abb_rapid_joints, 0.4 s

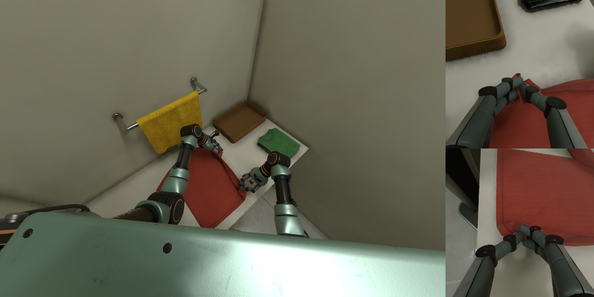R joints 3 -6 88 25 -105 -42, 372 -82 52, -26 50 -83, 72 67 18, 0, tips 0 -3 145, 12 8 149, -12 12 144. L joints 18 -8 74 19 -78 28, 574 72 84, 24 -45 -86, -88 -48 0, 0, tips 0 7 146, 12 -2 148, -12 -7 148. Torso joints 842. Base. Head 5 57. Camera 124 6 790, 54 5 -84, 9 -100 0
T_ROB_R: MoveAbsJ [2.6,-6.1,87.8,25.2,-105.1,-41.7], vmax, fine, tool0;
T_ROB_R: g_MoveTo 0.0;
T_ROB_R: Set_thumb [0.0,-2.8,145.3];
T_ROB_R: Set_index [11.5,7.6,148.9];
T_ROB_R: Set_middle [-11.5,11.6,143.7];
T_ROB_L: MoveAbsJ [18.5,-7.9,74.5,19.3,-77.8,28.4], vmax, fine, tool0;
T_ROB_L: g_MoveTo 0.0;
T_ROB_L: Set_thumb [0.0,6.8,146.2];
T_ROB_L: Set_index [11.5,-2.3,147.5];
T_ROB_L: Set_middle [-11.5,-7.0,147.6];
Set_torso [841.9];
Set_base [0.0,0.0,0.0];
Set_head [5.0,57.0];

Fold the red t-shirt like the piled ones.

T_ROB_R: MoveAbsJ [-0.4,-6.0,90.2,28.9,-103.4,-42.0], vmax, fine, tool0;
T_ROB_R: Set_thumb [0.0,10.5,137.9];
T_ROB_R: Set_index [11.5,-10.7,140.6];
T_ROB_R: Set_middle [-11.5,9.8,143.2];
T_ROB_L: MoveAbsJ [13.2,-5.8,84.6,19.0,-82.8,36.4], vmax, fine, tool0;
T_ROB_L: Set_thumb [0.0,-9.7,137.9];
T_ROB_L: Set_index [11.5,11.0,141.4];
T_ROB_L: Set_middle [-11.5,7.1,141.3];
Set_base [-0.2,-0.1,0.0];
